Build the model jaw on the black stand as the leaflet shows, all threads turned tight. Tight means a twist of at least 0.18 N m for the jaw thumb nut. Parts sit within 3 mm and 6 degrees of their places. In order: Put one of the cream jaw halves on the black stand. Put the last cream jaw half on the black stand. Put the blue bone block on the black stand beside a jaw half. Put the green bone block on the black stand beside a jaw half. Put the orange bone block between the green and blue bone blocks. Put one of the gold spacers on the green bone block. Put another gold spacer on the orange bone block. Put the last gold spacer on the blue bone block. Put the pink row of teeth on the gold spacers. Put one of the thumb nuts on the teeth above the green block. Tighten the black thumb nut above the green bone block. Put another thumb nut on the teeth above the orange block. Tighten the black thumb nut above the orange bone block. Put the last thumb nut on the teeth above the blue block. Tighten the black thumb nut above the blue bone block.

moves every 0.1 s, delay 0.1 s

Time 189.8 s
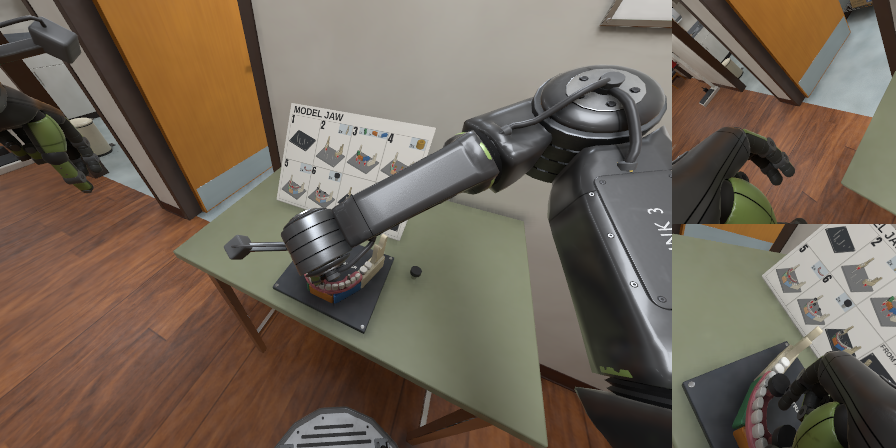C544 R492599320500600499496501600022t512519625i515568625m506544574r490540566l479539560e562523310 L404548328499600502555503416040t515481625i524426626m506426625r490460566l478461559e373532253 E497544

R519499492t499501500
R524499498t497499500
R526500497e519496496
R518500507t499499500i500491499
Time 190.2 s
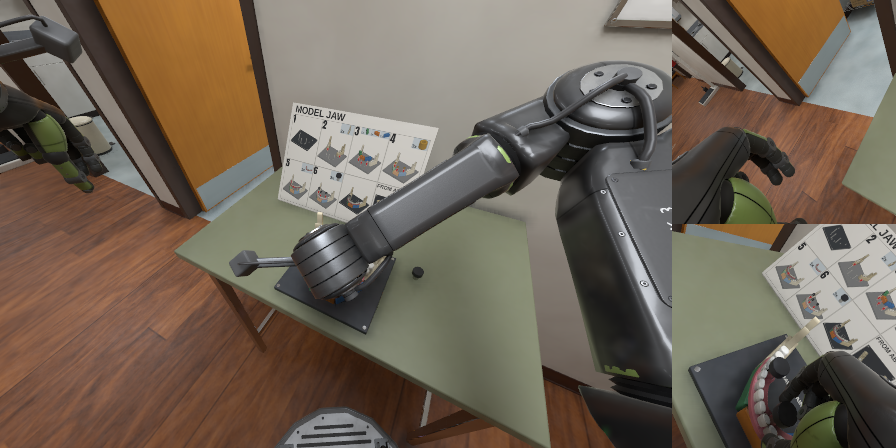C544 R497599314500600500496500600018t516526624i515575626m506544574r490540566l479539560e568522309 L405548328499600502555502416040t515481625i524426626m506426625r490460566l478461559e375532253 E497544

R506499523i501492499
R493500521i500498500
R483500507
R479499500
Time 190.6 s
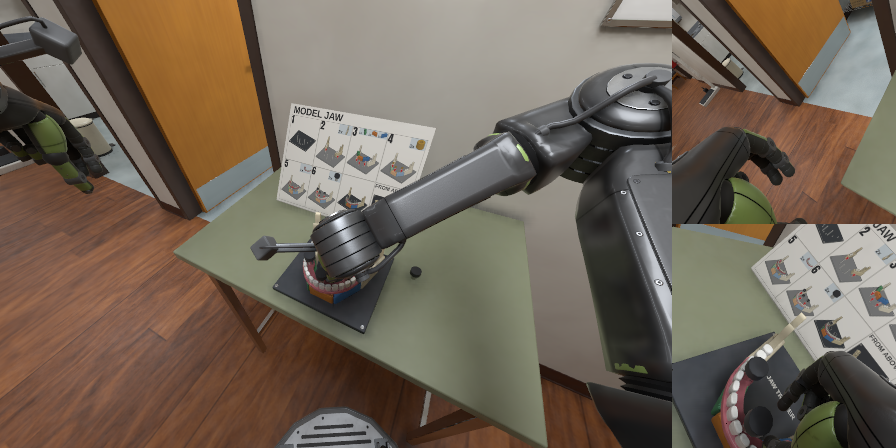C544 R500599320500600499496501600015t515525624i515567625m506544574r490540566l479539560e571523309 L404548328498600502555503416040t515481625i524426626m506426625r490460566l478461559e373532253 E497544

R478499500t507502500i500501500
R484499490t511507500
R494499476t510512499
R508499478t503505500
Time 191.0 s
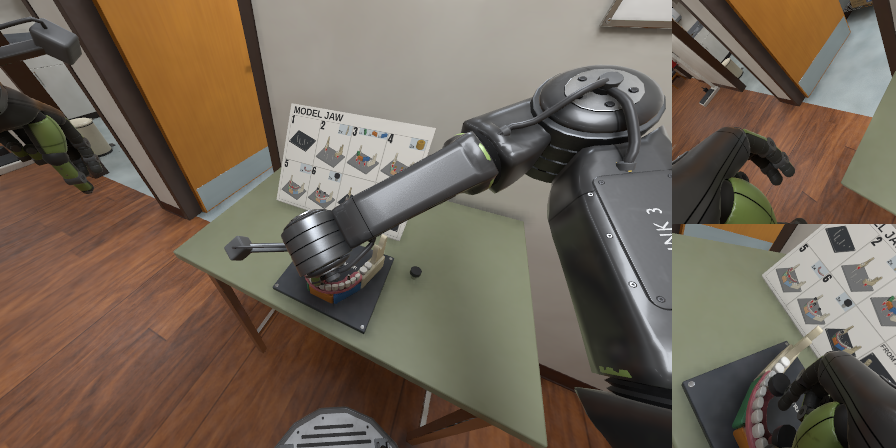C544 R491599319500600499496501600019t514522625i515568625m506544574r490540566l479539560e562523310 L404548328499600502555502416040t515481625i524426626m506426625r490460566l478461559e373532253 E497544

R519499491t499501500
R524499498
R527500498t498499500
R519500507i499491499
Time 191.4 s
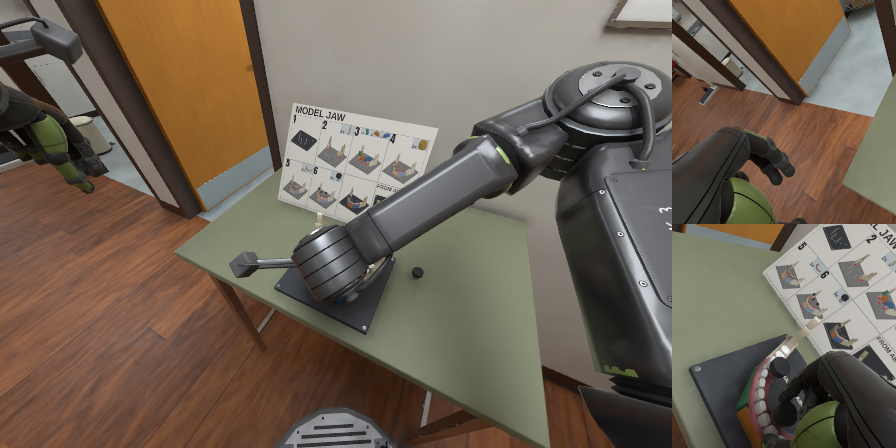C544 R497599314500600500496500600018t516526624i516576626m506544574r490540566l479539560e567522309 L405548328499600502555502416040t515481625i524426626m506426625r490460566l478461559e375532253 E497544

R505499523t499499500i500492499
R492499521i500498500
R483500507
R479500499i500501500
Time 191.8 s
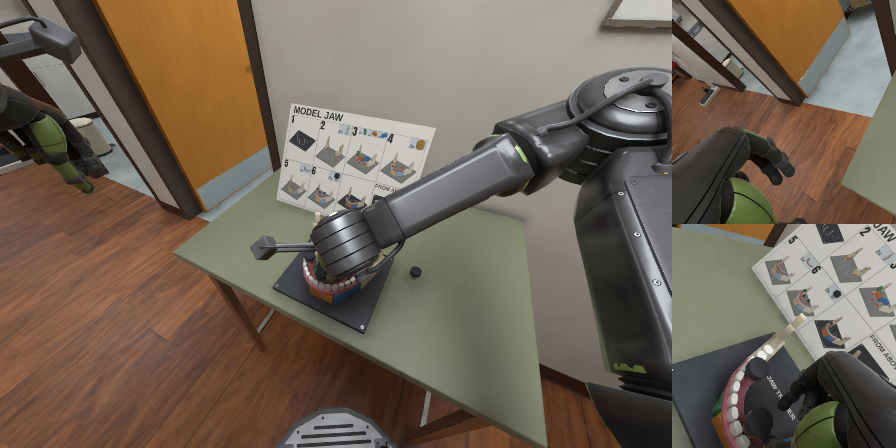C544 R499599321500600499496501600015t515525624i515567625m506544574r490540566l479539560e571524309 L404548328498600502555503416040t515481625i524426626m506426625r490460566l478461559e373532253 E497544

R478499499t507502500i500501500e477499502
R484499490t512507500e480496500
R495499476t511511499
R508499478t503505500
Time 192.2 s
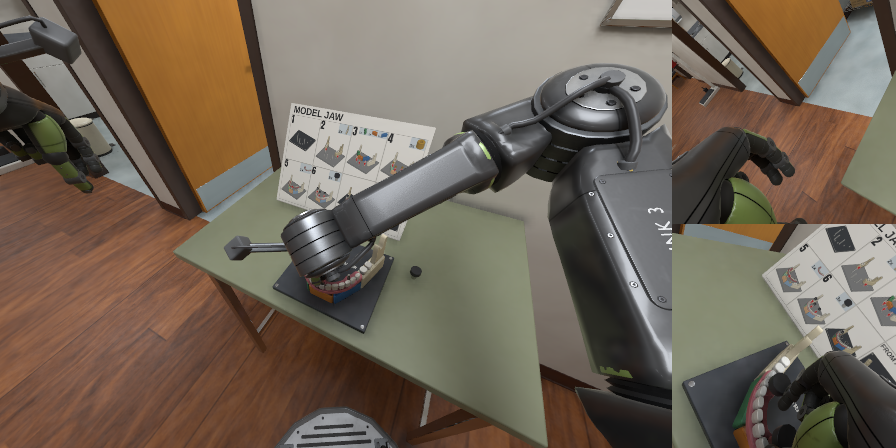C544 R491599319500600499496501600019t514522624i515568625m506544574r490540566l479539560e562523310 L404548328499600502555502416040t515481625i524426626m506426625r490460566l478461559e374532253 E497544

R518499492t499501500
R524499498t497499500
R527500498
R519500508i499491499
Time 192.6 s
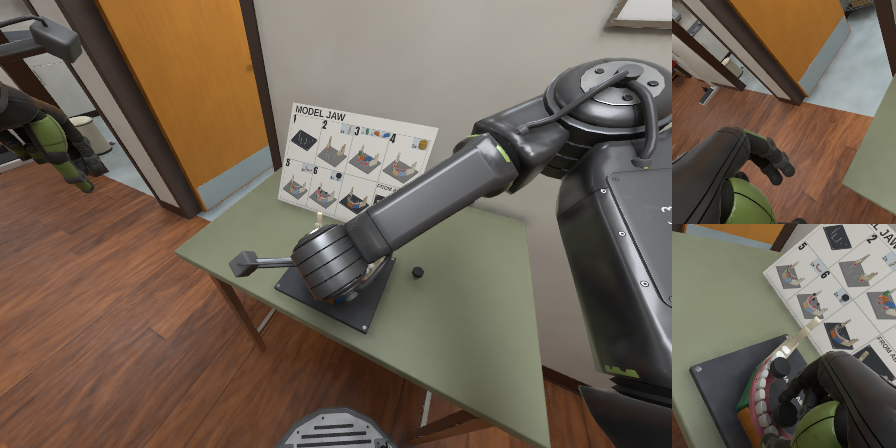C544 R497599314500600500496500600018t517526624i516576626m506544574r490540566l479539560e567522309 L405548328499600502555502416040t515481625i524426626m506426625r490460566l478461559e375532253 E497544

R506499523i499492499
R493499521i500498500
R483500506
R479499499i500501500
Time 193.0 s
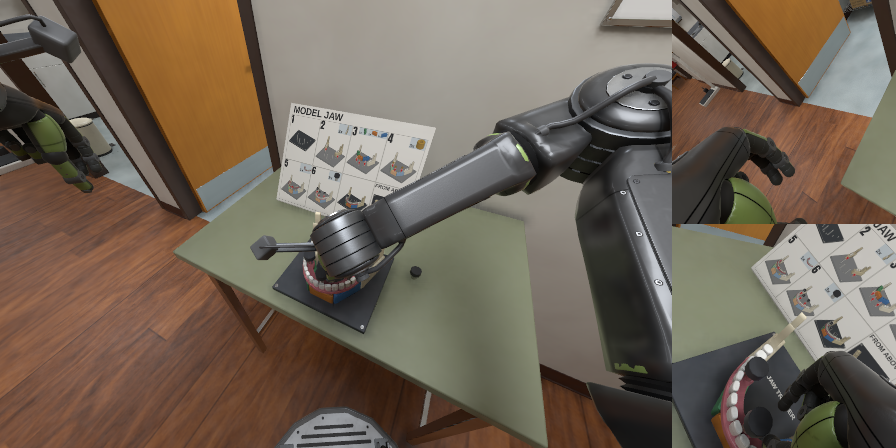C544 R500599320500600499496501600015t515526624i515567625m506544574r490540566l479539560e571523309 L404547328498600502555503416040t515481625i524426626m506426625r490460566l478461559e373532253 E497544

R478499500
R484499490t511507501
R494500476t511511500
R507500478t504506500
